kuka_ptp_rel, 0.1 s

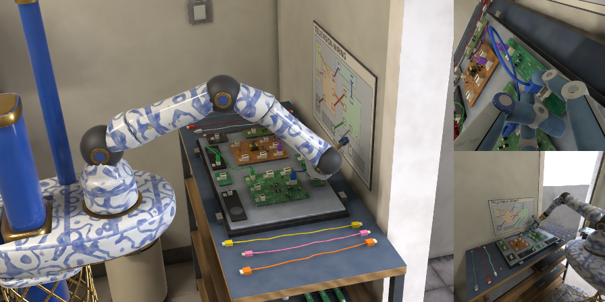R joints 9 63 -5 71 68 71 39, 663 82 84, 17 82 -55, 8 -57 -82, 24, tips 0 29 102, 15 3 149, -15 6 150. Torso joints 590. Base. Camera 119 -1454 1053, 15 86 -49, 98 -21 -6

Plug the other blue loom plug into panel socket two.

PTP_REL {A1 -0.03, A2 0.14, A3 0.06, A4 0.05, A5 0.06, A6 -0.15, A7 -0.14}
GRIP(9.2)
